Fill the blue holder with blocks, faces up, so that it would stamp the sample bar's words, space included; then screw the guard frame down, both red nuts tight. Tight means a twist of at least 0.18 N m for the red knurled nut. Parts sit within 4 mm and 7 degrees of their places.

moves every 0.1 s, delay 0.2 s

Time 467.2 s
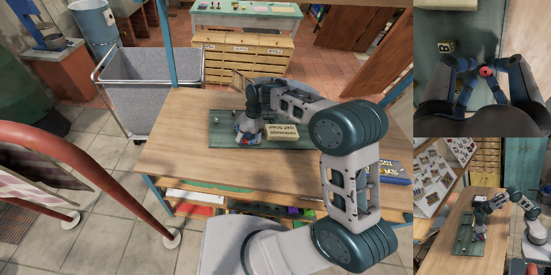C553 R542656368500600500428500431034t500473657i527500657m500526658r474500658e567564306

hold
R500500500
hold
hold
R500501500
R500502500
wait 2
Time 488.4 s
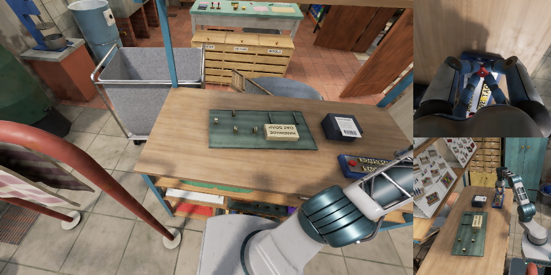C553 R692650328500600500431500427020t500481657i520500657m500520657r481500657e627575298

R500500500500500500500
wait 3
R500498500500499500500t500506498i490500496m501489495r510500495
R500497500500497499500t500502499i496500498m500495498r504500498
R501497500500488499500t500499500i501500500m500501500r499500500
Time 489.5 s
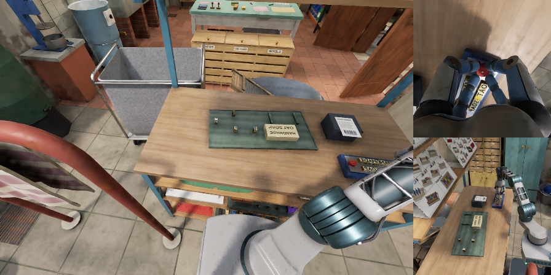C553 R692649328500600500452500412025t500479657i522500657m500522658r479500658e627575298

R500498500500441500500t500499500
R499500500500441501500t500498500
R499501500500440501500m500501500
R500501500500440500500
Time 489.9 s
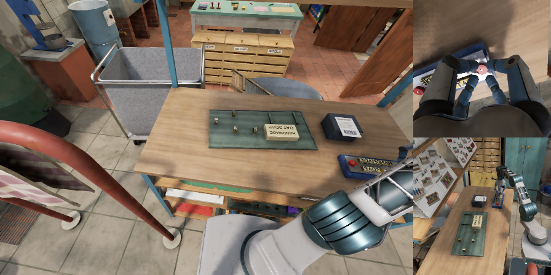C553 R692647327500600500534500406028t500477657i524500657m500524658r476500658e627574296

R500500500500441500500e504502492
R500499500500441500500
R500500499500441500500
R500500500500441500500i501500500
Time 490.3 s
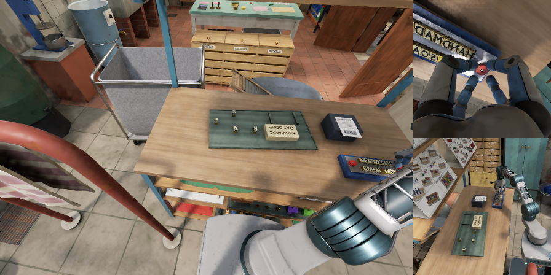C553 R692647327500600500594500467030t500476657i524500657m500525658r476500658e629575294

R499500501500441500500
R500500500500441501500
R500500500500440501500
R500500500500441500500e503506494
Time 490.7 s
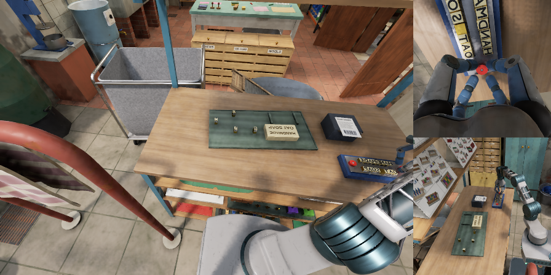C553 R692647327500600500586500552030t500476657i525500657m500525658r476500658e629575292

R500500499500441500500
R500499499500441500500
R500500501500441500500
R500500501500441500500
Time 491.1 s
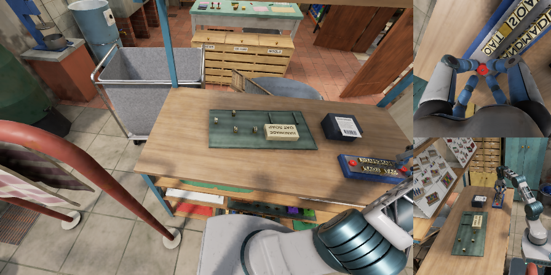C553 R692647327500600500515500599030t500476657i525500657m500525658r476500658e631577290

R500500500500441500500
R500500500500441500500e501505496
R500500500500440500500
R500500500500440500500
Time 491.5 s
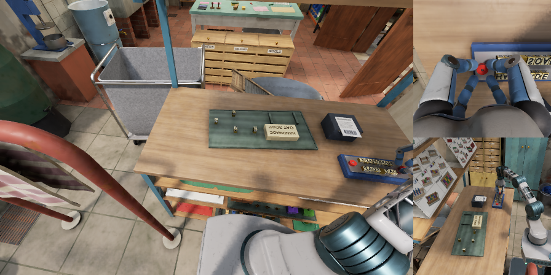C553 R692647327500600500433500574030t500476657i525500657m500525658r476500658e631579289

R499500501501443500500
R499503500501456500500
R500506499500471500500
R500505500500485500500
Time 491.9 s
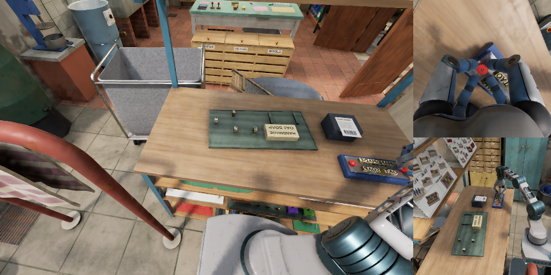C553 R692647327500600500400500499030t500476657i525500657m500525658r476500658e632581288

R500502501
hold
hold
R500500500
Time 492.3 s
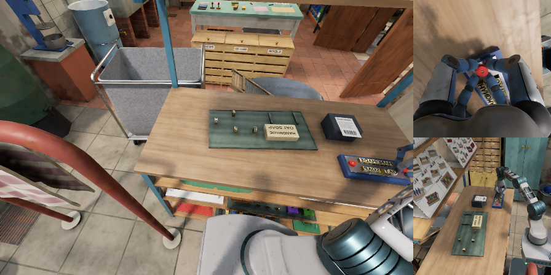C553 R692649327500600500402500480030t500476657i525500657m500524657r476500658e632581288

hold
hold
R500501500
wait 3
Rt500504500i495500500m500495500r505500500
hold
Rt500504500i495500500m500495500r505500500
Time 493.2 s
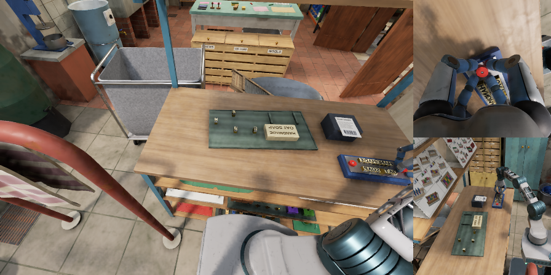C553 R692649327500600500402500480029t500476657i525500657m500524657r476500658e632582288

Rt500504500i495500500m500500499r501500500
Rt500502499i496500498m500495498r505500498
Rt500504497i492500495m500490495r510500495
Ri492500495
Rt500504498i492500496m500491496r509500496
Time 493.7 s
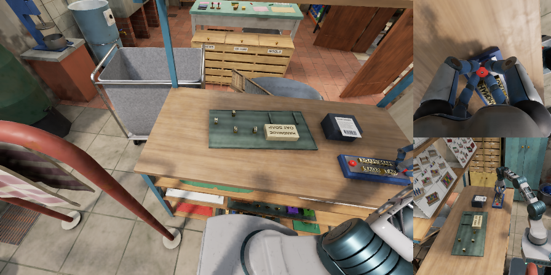C553 R692649327500600500402500480023t500480658i521500658m500521658r479500658e632582288

R500499500500513499500e499501499
R500499500500536499500
R500499500500552500500t500504498i491500496m500491496r509500496
R500499500500558500500t500505498i490500496m500490495r511500495
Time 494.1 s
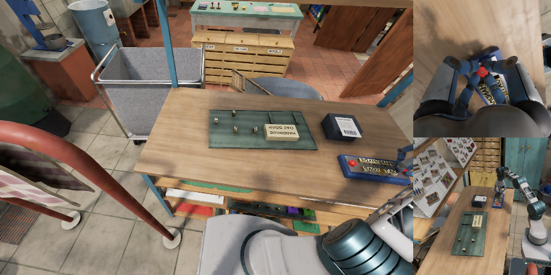C553 R692649327500600500401500487021t500480656i520500657m500520657r480500657e632582287

R500499500500559500500t500506497i489500495m500488494r512500494
R500499500500559500500t500506498m500488495
R500499500500558500500m500489495e500499502
R500499500500558500500
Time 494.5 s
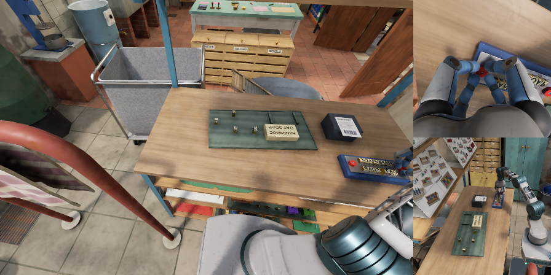C553 R692649327500600500423500563020t500480656i520500657m500519657r481500657e631579288

R500499500500559500500
R500499500500559500500
R500499500500558500500
R500499500500558500500
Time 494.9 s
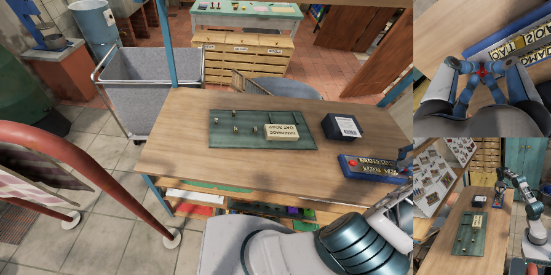C553 R692649327500600500499500600020t500481657i520500657m500519657r481500657e631578289

R500499500500559500500
R500499500500559500500
R500499500500558500500e500499501
R500499500500558500500
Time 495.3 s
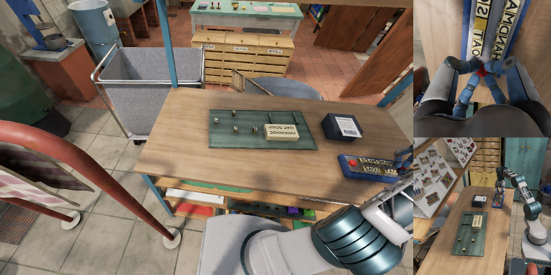C553 R692649327500600500576500566020t500480657i520500657m500519657r481500657e630576292

R500499500501559500500
R500499500500559500500
R500499500500558500500
R500499500500558500500
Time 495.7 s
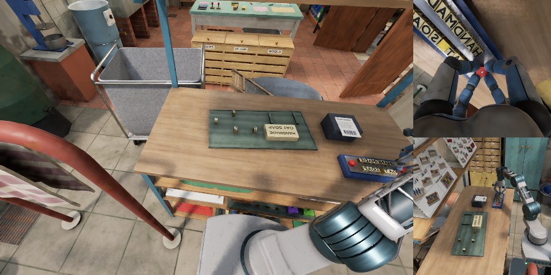C553 R692650327500600500599500485020t500480657i519500657m500519657r481500657e630576293

R500499500500559499500
R500499500500559499500
R500499500500559500500
R500499500500559500500e499501504
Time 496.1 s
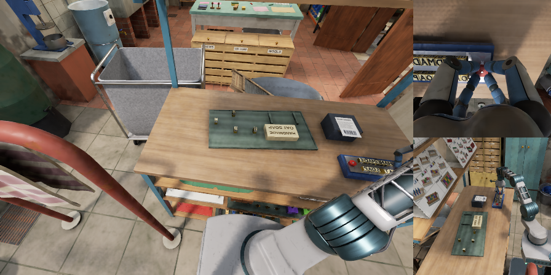C553 R692650327500600500552500415020t500480657i519500657m500519657r481500657e628575295

R500499500500558500500
R500499500500558500500
R500499500500546500500
R500499500500523500500
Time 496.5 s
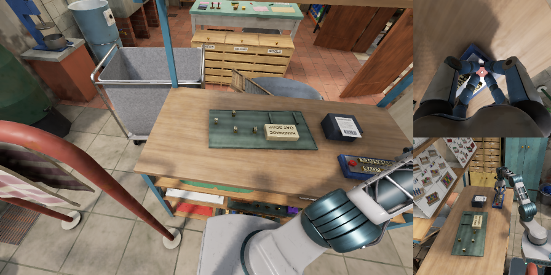C553 R692649327500600500468500405020t500481657i519500657m500519657r481500657e627574297

hold
hold
hold
R500499500499499500500t500503499i495500498m500495498r506500498
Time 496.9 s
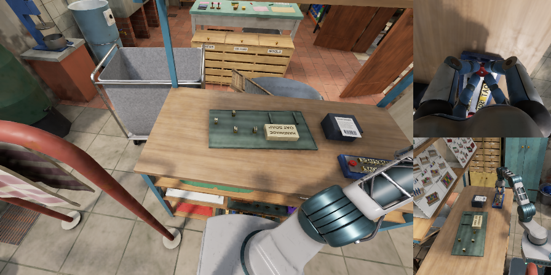C553 R692649327500600501432500426020t500481657i519500657m500519657r481500657e627575298

R500499500499496500500t500501500i499500500m500499500r499500500
R500499500500488500500t500498500i502500500m500502500r498500500
R500499500500477500500t500497500i503500500m500503500r497500500
R500496500500461500500m500502499
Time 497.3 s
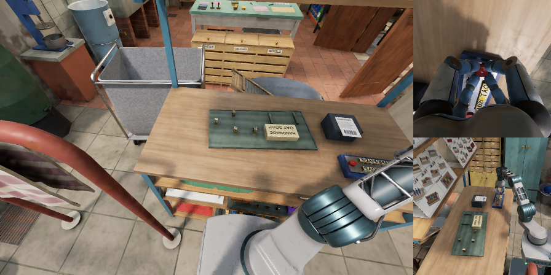C553 R692649327500600500436500423022t500480657i520500657m500520657r479500658e627575298

R500494500500448500500
R500495500500442500500t500499500i501500500m500501500r499500500e503498491
R499498500500441500500t500499500i501500500m500502501r499500500
R500500499500441501500i501500500r499500500
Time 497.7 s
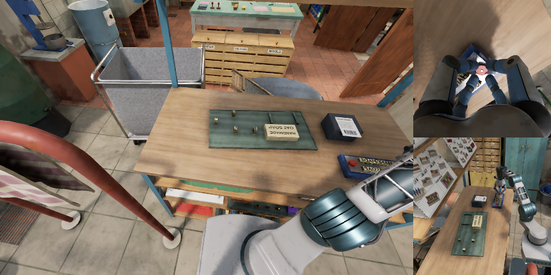C553 R692647327500600500493500400027t500477657i523500657m500523657r477500658e627574297

R500500501500441501500t500499500i501500500
R500500500500441500500
R500500499501440500500i501500500
R499500500501440500500
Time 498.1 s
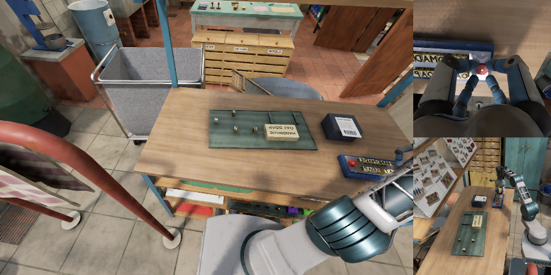C553 R692647327500600500572500431029t500476657i524500657m500524658r476500658e629575295

R500500500500441500500
R500500500500441500500e505505495
R500500500500441500500
R500500500500441500500
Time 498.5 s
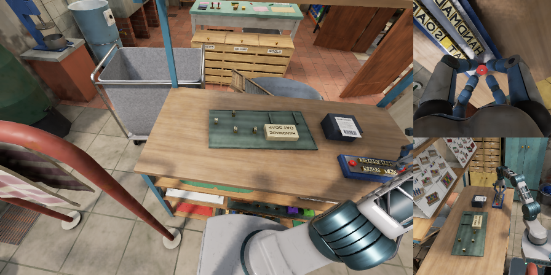C553 R692647327500600500599500512030t500476657i524500657m500524658r476500658e629575292

R499500501500441500500
R500500500500441500500
R500500499500441500500
R500500500500441500500e502506495
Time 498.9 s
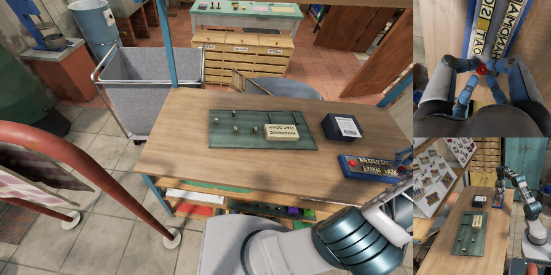C553 R692647327500600500554500584030t500476657i524500657m500524658r476500658e630576291

R500499500500441500500
R500500500500441500500
R500500501500441499500
R500500500500441499500
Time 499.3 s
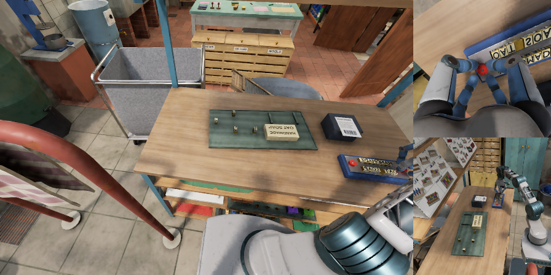C553 R692647327500600500470499595030t500476657i524500657m500524658r476500658e631578289

R500500499500441500500
R500500500500441500500
R499500501500443500500e501506497
R499503500500456500500
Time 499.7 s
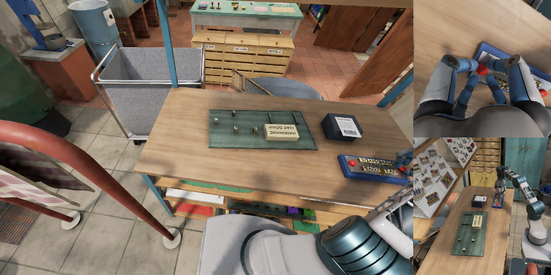C553 R692647327500600500407500538030t500476657i524500657m500524658r476500658e632580288

R500506499500471500500
R500506500500485500500
hold
hold
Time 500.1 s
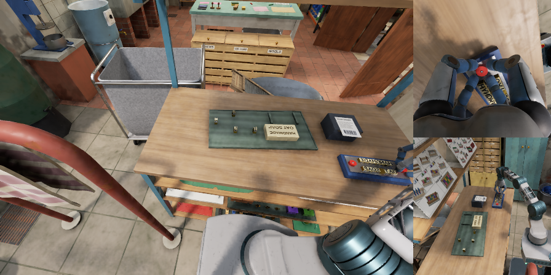C553 R692649327500600500402500481029t500476657i524500657m500524657r476500658e632582287

Rm500502500
Rt500504500i496500500m500496500r505500500
hold
Rt500504500i496500500m500496500r505500500
Rt500499500i496500500r500500499
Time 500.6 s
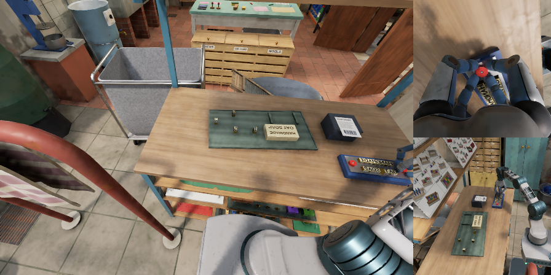C553 R692649327500600500402500479025t500478657i523500657m500522657r478500658e632582287

Rt500501500i499500500m500499500r502500499
Rt500504499i496500498m500494498r507500497
Rt500506498i492500496m500490496r511500496
hold
R500500500500503500500
R500500500500524500500m500492496
R500500500500546500500
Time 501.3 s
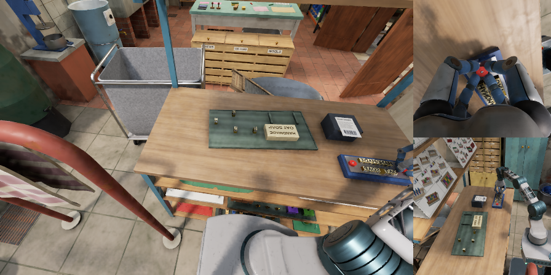C553 R692649327500600500402500480021t500480657i520500657m500519657r480500658e632582287

R500500500500556500500t500505498i492500497m500491496r510500496e500498501
R500500500500558500500t500506497i491500496r511500495
R500500500500559500500t500507496i490500495m500490495r512500494
R500500500499559500500i489500495m500489495r513500494
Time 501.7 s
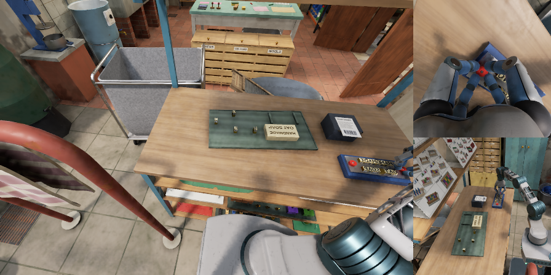C553 R692649327500600500406500534020t500480657i520500657m500519657r481500658e632581287

R500500500499559500500e499499504
R500500500500559500500i490500495
R500500499500559500500t500506498
R500500500500559500500
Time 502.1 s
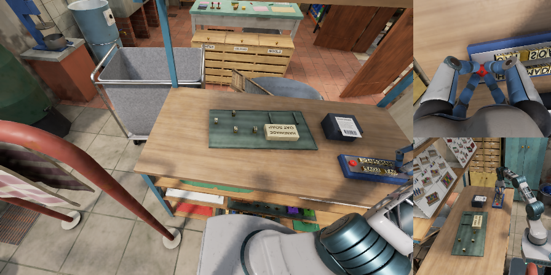C553 R692649327500600500466500594019t500481656i519500657m500519657r481500657e631579289

R500500500500559500500
R500500500500558500500
R500500500500558500500
R500500500500559500500e499499501
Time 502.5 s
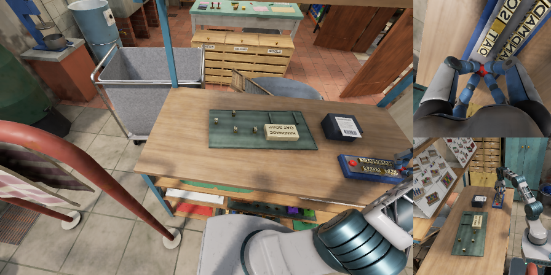C553 R692649328500600500550500586019t500481657i519500657m500519657r481500657e631577290

R500500500500559500500i492500496m501490495r512500494
R500500500500558500500t500503499i495500498m501494497r508500496
R499500500500558500500
R499500500501559500500
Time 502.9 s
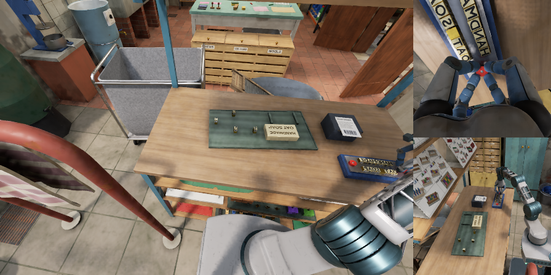C553 R692649328500600500599500517019t500481657i519500656m500518657r481500657e630576292

R500500500500559500500
R500500500500559500500
R500500501500559500500
R500500500500558500500e498499503
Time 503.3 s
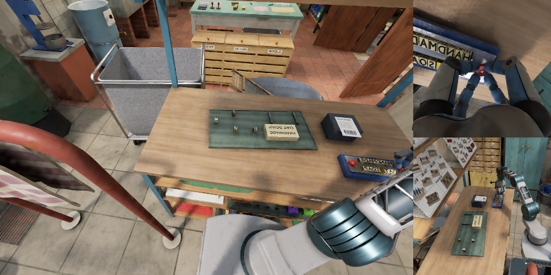C553 R692649327500600500577500436019t500480657i519500657m500518657r481500657e629575294

R500500500500558500500m501494497
R500500500500559499500m501494497
R500500501499559500500m501494497
R501500500499555500500m501494497
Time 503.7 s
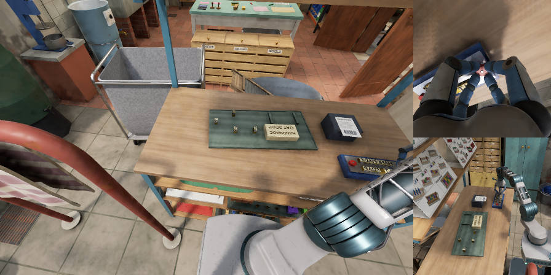C553 R692649327499600500501500400019t500480657i519500657m500518657r482500657e628575296

R501500500500535500500m501495498r506500498
Rm502495498
Rm502495498
Rm502496498
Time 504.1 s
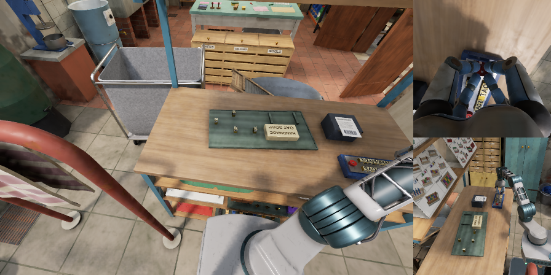C553 R692649327500600500433500425018t500481657i519500656m500518656r483500656e627575298

Ri497500499m501497499r504500498
R500501500500499500500t500501500i499500500m500499500r501500500
R500501500500497500500t500499500i501500500m500501500r499500500
R500501500500488500500t500496500i503500500m500503500r497500500
R500501500500477500500t500496500i504500500m500504500r497500500e502499496
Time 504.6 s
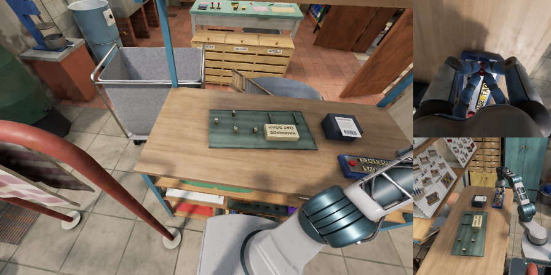C553 R692649327500600500433500426017t500482657i518500656m500517656r482500657e627575298

R500498500500462500500r497500500
R501494500500450500500t500499500
R500495500500444500500m500501500r498500500
R499498500500443500500t500499500i501500500m500502500r498500500
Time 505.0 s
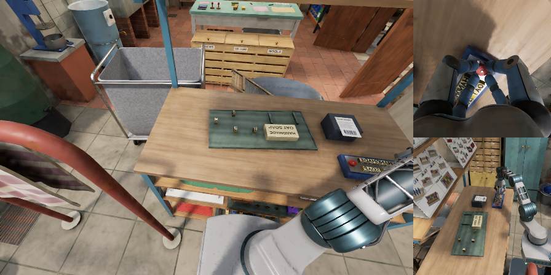C553 R692648327500600500470500405024t500478657i522500656m500521656r479500657e627574297

R500500499500444500500t500498501i502500501m500502501r498500500
R500500500500444500500m500502501r498500500e504502492
R500500501500443500500m500502501
R500500499500443500500
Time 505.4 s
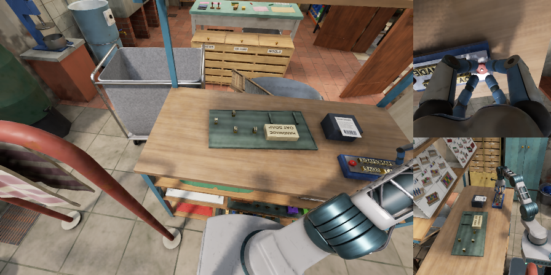C553 R692647327500600500551500414028t500476657i523500657m500523657r477500657e628574295

R500499500500443500500i501500500
R500499501500443501500
R500500500500444501500
R500501500500444500500
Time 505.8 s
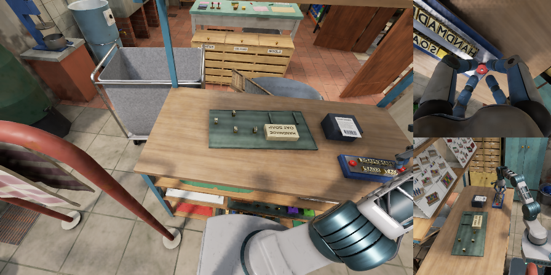C553 R692647327500600500598500481029t500476657i524500657m500524657r476500657e629575293

R500500500500444500500
R500500500500443500500e503505494
R500500500500443500500
R500500499500444500500
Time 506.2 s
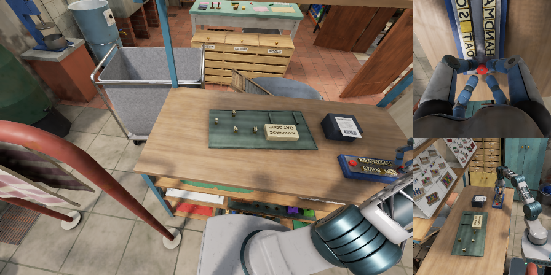C553 R692647327500600500580500561029t500476657i524500657m500524657r476500657e630576292

R499500501500444500500
R499500500500443500500
R500499499500443500500e502506496
R500500500500446500500
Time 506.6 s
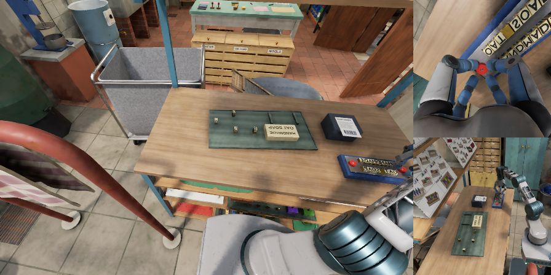C553 R692648327500600500508500600029t500476657i524500657m500524657r476500657e631578290

R500505500500457500500
R500508500500471500500
R500506500500485500500
hold
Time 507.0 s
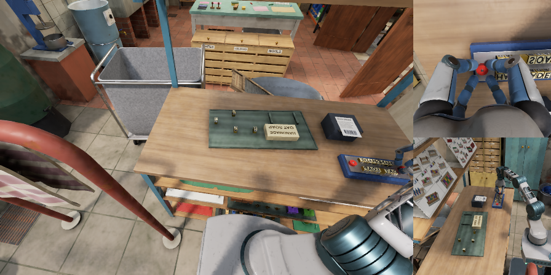C553 R692648327500600500441500581029t500476657i524500657m500524657r476500657e632579288

hold
hold
Rt500505500i495500500m500495500r504500500
hold
Rt500505500m500495500r504500500
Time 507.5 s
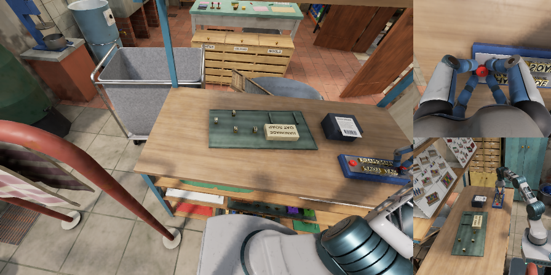C553 R692649327500600500434500576029t500476657i524500657m500524657r476500657e632580288

Rt500505500i495500500m500495500r504500500
Rt500500499i500500499m500500499r504500500
Rt500502499i498500499m500498499r501500500
Rt500510495i487500493m500485493r512500494
Rt500516492i477500488m500476487r521500488
